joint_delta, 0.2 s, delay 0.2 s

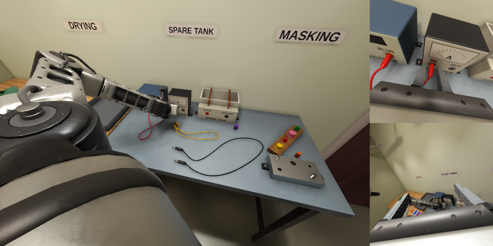R joints 94 17 -40 123 -110 60 49, 291 100 578, 27 96 -7, 95 -27 -14, 110. L joints 85 89 -124 103 8 -43 -74, 426 567 52, 63 47 -62, 60 -80 -1, 26. Torso joints 438. Base. Head 50 42. Camera 94 64 498, 48 57 -67, 77 -64 0

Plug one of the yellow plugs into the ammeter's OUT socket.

L519496531562575348501500 B500500500 E500500
